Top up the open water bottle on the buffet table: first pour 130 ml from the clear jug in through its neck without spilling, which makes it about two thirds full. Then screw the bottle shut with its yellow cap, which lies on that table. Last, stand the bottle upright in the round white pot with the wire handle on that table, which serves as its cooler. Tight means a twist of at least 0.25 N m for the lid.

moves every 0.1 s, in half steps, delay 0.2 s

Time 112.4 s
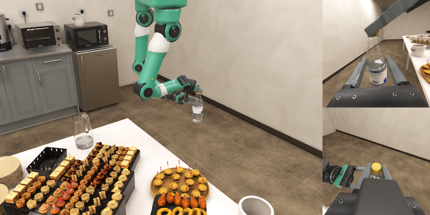C527 R559668631545550574585500448030e478633552 L560687626585504447447500415056e468640667

B500499549
B500500540
B500500530
B500500520
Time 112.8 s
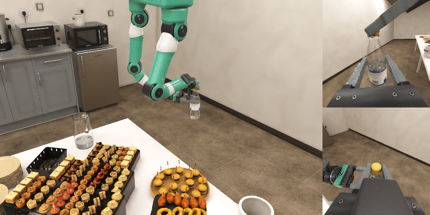C527 R555668641533550580593500462030e490633550 L558687636592504462462500408056e460640662

B500499509
hold
hold
hold
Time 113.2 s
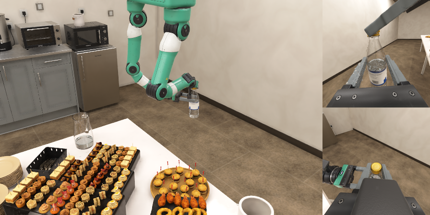C527 R554668644529550582594500467030e494633550 L557687639594504466466500406056e457640659

hold
L500500500500500500500
R500508500e500508500 L500506500e498508500
R500524500e500524500 L500522500e498524500
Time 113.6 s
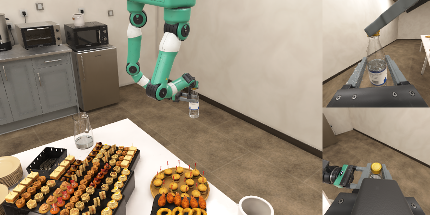C527 R554668643529550582594500467030e494633549 L557687639594504466466500406056e457640659

R500540500e500540500 L500540500e498540500
R500550500e500552500 L500548500e498550500
R500546500e500548500 L500546500e498548500
R500532500e500534500 L500530500e498534500
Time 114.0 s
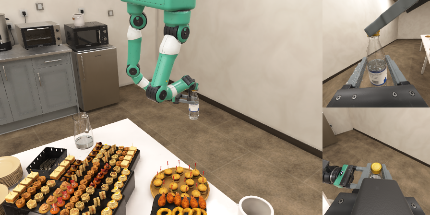C527 R554672643529550582594500467030e494636549 L557691639594504466466500406056e457643659

hold
hold
hold
L500502500500500500524
